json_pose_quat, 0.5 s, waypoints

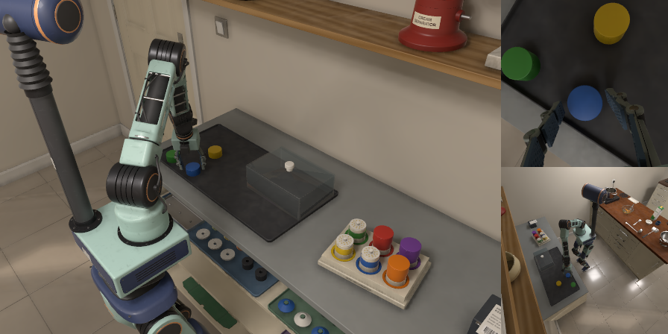R 431 387 845, 19 21 -96, 72 -69 -1, 75. Base. Camera -310 -869 1865, 52 62 -59, 75 -66 -5
{"arm": {"position": [0.431, 0.387, 0.845], "rotation": [0.059, -0.910, -0.390, -0.128], "gripper": 0.075}, "base": [0.000, 0.000, 0.000]}

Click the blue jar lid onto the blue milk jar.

{"arm": {"position": [0.431, 0.387, 0.839], "rotation": [0.059, -0.910, -0.390, -0.129], "gripper": 0.048}}
